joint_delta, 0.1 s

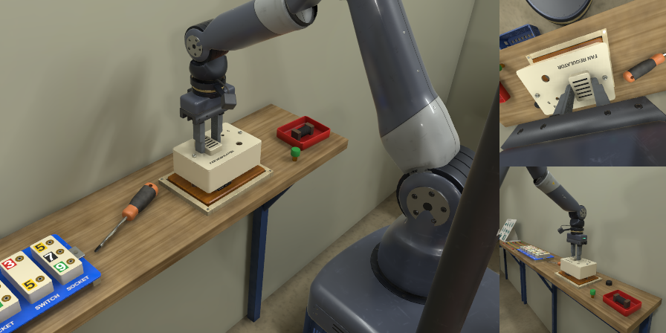R joints -11 40 81 0 59 4, 534 97 106, 0 1 -100, -13 99 1, 35. Torso joints 525. Base. Camera -242 671 720, 61 -55 -57, -64 -76 4

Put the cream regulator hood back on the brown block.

R500501500499499501465 B500500500
